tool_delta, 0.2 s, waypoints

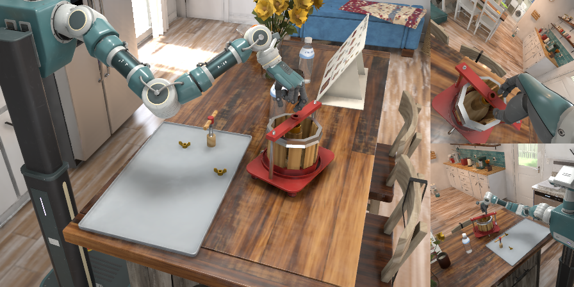R 212 654 1170, 0 100 -1, 88 0 -47, 34, tips 15 22 125, 24 71 126, 7 71 126, -10 40 66, -22 39 60. Base. Camera 904, -1 56 83, 100 2 0

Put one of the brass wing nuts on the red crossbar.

R482475508500500469489t500505499i500497500m500497499r500500500l500500500 B500500500
